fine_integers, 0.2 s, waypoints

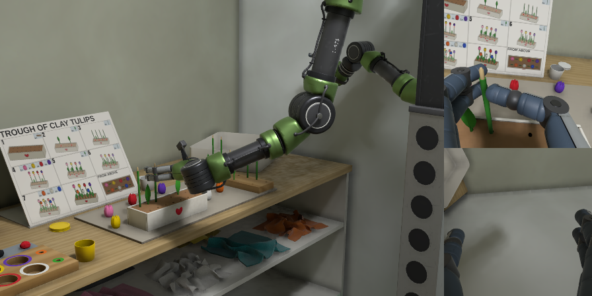R 572 -253 362, 99 -7 -12, 12 0 99, 126, tips 0 -75 146, 12 74 147, -12 74 147. L 496 521 148, 98 13 -17, 13 -99 2, 5, tips 0 -22 122, 12 -44 146, -12 -44 147. Base. Camera -872 1472 611, 73 -64 -23, -66 -75 0
57183,-25304,36234,13283,12454,10974,12610,0,-7490,14557,1151,7370,14671,-1152,7370,14671,49628,52123,14775,-23477,-1803,-19780,455,0,-2242,12226,1152,-4392,14641,-1151,-4424,14681,0,0,0

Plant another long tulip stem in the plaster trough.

57173,-25295,36241,13294,12448,10987,12610,0,-7483,14560,1151,7360,14675,-1152,7360,14675,48157,52085,15275,-23479,-1804,-19782,402,0,-2268,12195,1152,-4351,14661,-1152,-4438,14672,-11,19,1
